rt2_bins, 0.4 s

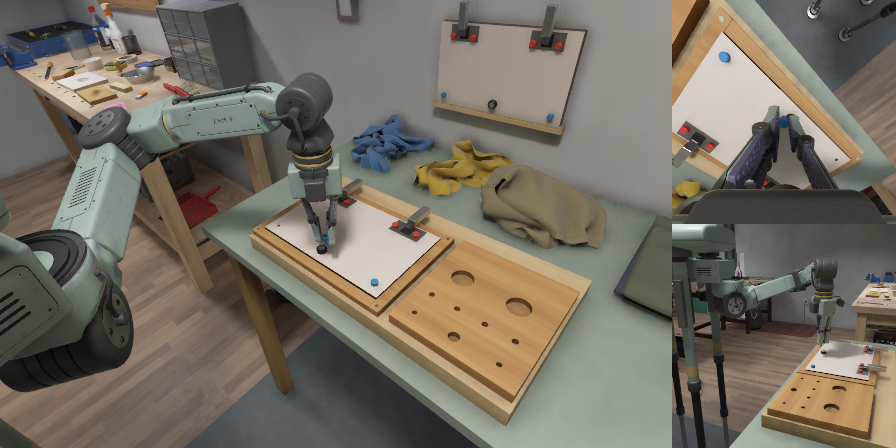R 603 -124 121, 0 0 -100, -48 88 0, 11. Base. Camera 147 -447 571, 66 43 -62, 47 -87 -10

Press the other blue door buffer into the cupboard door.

0 152 207 128 128 128 128 242 128 128 128
